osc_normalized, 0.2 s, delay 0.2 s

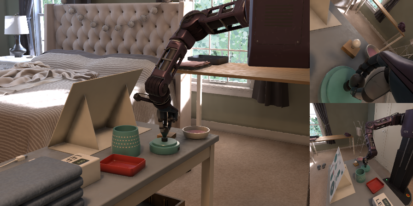R 446 -224 85, 0 0 -100, -7 -100 0, 25, tips 13 20 104, 20 58 105, 5 58 105, -8 34 53, -18 33 49. Base. Camera -31 1165 516, 34 -91 -22, -94 -35 -1

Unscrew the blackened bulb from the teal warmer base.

[-0.005, -0.001, -0.011, 0.000, 0.000, 0.221, 0.77, 0.000, 0.000, 0.000, 0.000, 0.000, 0.000, 0.000, 0.000, 0.000, 0.000, 0.000, 0.000, -0.003, 0.000, -0.007, 0.000, 0.000, 0.000]
